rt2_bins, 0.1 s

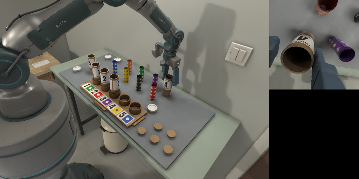R 702 46 117, 0 0 -100, -22 98 0, 64. Base. Camera 191 -571 667, 35 69 -63, 90 -43 3

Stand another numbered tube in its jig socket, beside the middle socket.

0 128 129 128 128 128 128 128 128 128 128
